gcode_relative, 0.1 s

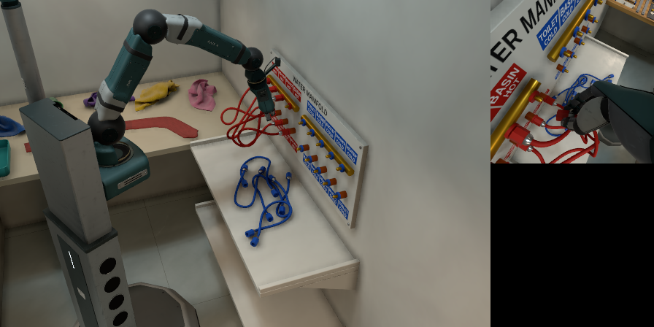R 600 -190 1114, 55 40 -73, -36 -68 -64, 14, tips 17 37 124, 25 66 129, 6 65 126. Base. Camera -600 -1247 2046, 58 56 -59, 70 -72 0

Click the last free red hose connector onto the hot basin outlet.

G91 G1 X6.2 Y-4.2 Z-0.2 A0.2 B0.0 C-0.3 S0.1
